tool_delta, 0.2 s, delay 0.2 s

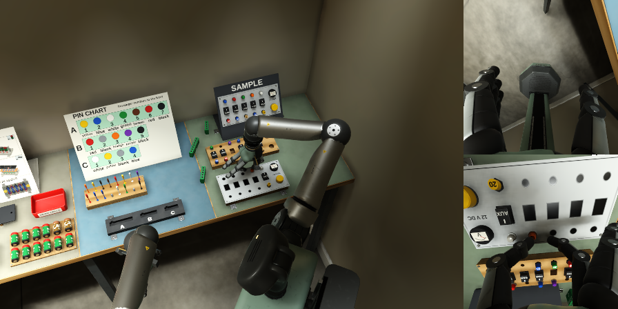R 71 1467 1016, -4 100 -1, -95 -4 -31, 21, tips 0 -20 145, 23 101 131, 0 19 147, -23 101 130. L -290 1438 555, 0 100 0, 38 0 93, 126, tips 0 76 145, 23 -74 147, 0 -74 147, -23 -74 147. Base. Camera 2385, 0 80 59, 100 0 0

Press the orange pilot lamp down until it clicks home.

R500503520499501500499t500501500i500502498m500500500r500500500 L500500500 B500500500
